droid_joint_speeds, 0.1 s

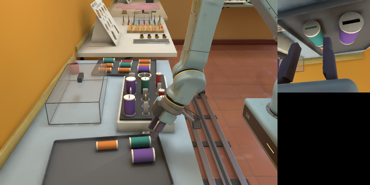R joints -15 39 -4 133 6 -22 11, 509 91 62, 46 6 -88, -14 99 0, 39. Torso joints 522. Base. Camera 547 761 514, 1 -90 -43, -100 -1 0

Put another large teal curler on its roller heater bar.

[-0.03, 0.23, -0.04, 0.00, 0.20, -0.49, 0.12, 0.45, 0.000, 0.000, 0.000, 0.00]
